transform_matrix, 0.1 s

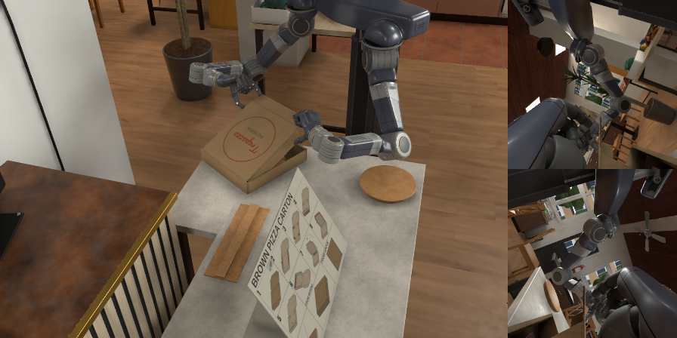R 412 -101 161, -5 81 -58, -65 42 64, 46, tips 15 6 122, 15 91 126, 6 44 74, -10 40 66, -22 39 60. L 387 158 161, 10 -80 -59, 56 53 -64, 58, tips 14 5 125, 15 -93 126, 7 -44 74, -10 -40 66, -21 -39 60. Base. Camera 1284 1290 1121, -42 -67 -62, -82 56 -5
right matrix: -0.760 -0.648 -0.049 0.412 -0.410 0.418 0.811 -0.101 -0.505 0.636 -0.583 0.161; gripper: 0.046; thumb: 0.015 0.006 0.122; index: 0.015 0.091 0.126; middle: 0.006 0.044 0.074; ring: -0.010 0.040 0.066; little: -0.022 0.039 0.060
left matrix: -0.825 0.556 0.098 0.387 0.264 0.535 -0.803 0.158 -0.499 -0.636 -0.588 0.161; gripper: 0.058; thumb: 0.014 0.005 0.125; index: 0.015 -0.093 0.126; middle: 0.007 -0.044 0.074; ring: -0.010 -0.040 0.066; little: -0.021 -0.039 0.060
base: 0.000 0.000 0.000

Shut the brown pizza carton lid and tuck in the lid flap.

right matrix: -0.807 -0.590 0.036 0.413 -0.360 0.538 0.762 -0.105 -0.469 0.602 -0.647 0.185; gripper: 0.039; thumb: 0.015 0.009 0.116; index: 0.015 0.083 0.114; little: -0.021 0.039 0.060
left matrix: -0.889 0.434 0.145 0.396 0.183 0.627 -0.757 0.175 -0.419 -0.647 -0.637 0.183; gripper: 0.045; thumb: 0.015 -0.008 0.126; index: 0.015 -0.088 0.128; middle: 0.007 -0.044 0.071; ring: -0.010 -0.041 0.064; little: -0.021 -0.039 0.058
